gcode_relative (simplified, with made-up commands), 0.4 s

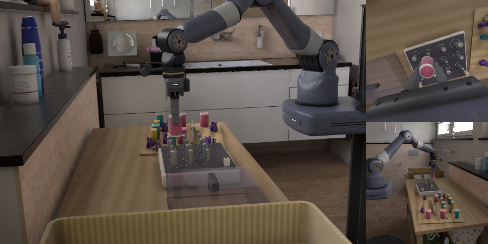R 603 257 969, 0 -1 -100, -1 -100 1, 37. Base. Camera 703 1532 1256, -9 -97 -23, -99 10 -3

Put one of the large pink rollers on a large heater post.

G91 G1 X13.3 Y39.1 Z-8.4 A0.0 B0.0 C0.0 S31.0
